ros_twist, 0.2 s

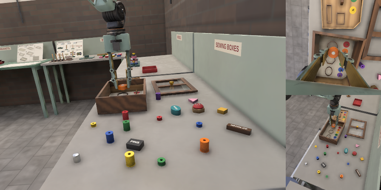R 879 -389 79, -2 0 -100, 0 -100 0, 47. Base. Camera -100 -518 328, 95 3 -31, 0 -100 -9

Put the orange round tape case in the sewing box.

twist: {linear: {x: 0.046, y: 0.021, z: -0.076}, angular: {x: 0.00, y: 0.00, z: 0.00}}
gripper: {position: 0.037}
cmd_vel: {linear: {x: 0.000, y: 0.000}, angular: {z: 0.00}}
